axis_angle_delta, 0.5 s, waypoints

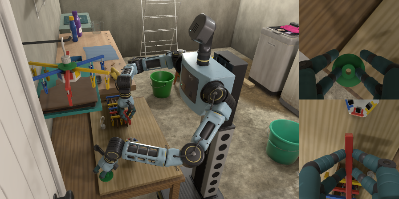R 440 -72 973, -1 -1 -100, 98 22 -2, 5, tips 19 -11 130, 19 11 131, -19 10 131, -19 -11 130. L 607 199 883, 25 -33 -91, -78 -63 1, 33, tips 19 25 131, 19 -24 131, -19 -20 133, -19 18 133. Base. Camera 612 944 1750, -24 -80 -54, -96 28 1

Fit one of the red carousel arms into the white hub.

right position: 0.1 5.5 -5.6; rotation: 0.01 -0.05 -1.00 12.5; gripper: 0.0; thumb: 0.0 1.8 -0.9; index: 0.0 -2.9 -1.8; middle: 0.0 -2.9 -1.8; ring: 0.0 2.9 -1.7
left position: 0.9 1.3 -2.6; rotation: 0.15 -0.84 -0.52 0.9; thumb: 0.0 0.0 0.0; index: 0.0 0.0 0.0; middle: 0.0 0.8 -0.2; ring: 0.0 -0.8 -0.3
base: 0.0 0.0 0.0
